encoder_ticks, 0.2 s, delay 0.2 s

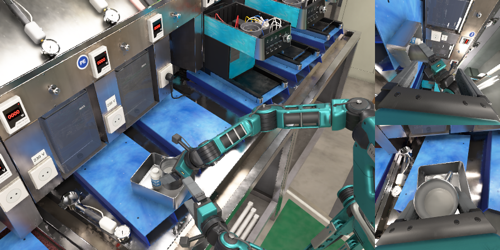R joints 77 24 -69 66 -149 84 69, 692 -245 968, 59 -37 -72, -53 -85 0, 76. L joints 64 9 -51 55 -57 40 18, 647 -85 1039, 33 -94 -3, 1 -3 100, 94. Torso joints 164. Camera 731 574 1893, -10 -75 -66, -99 16 -4
2924,2324,1268,2803,353,3000,2835,76,2771,2151,1473,2678,1398,2498,2254,94,164

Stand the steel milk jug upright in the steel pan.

2898,2331,1206,2792,358,2937,2883,67,2771,2152,1473,2680,1398,2497,2255,94,163
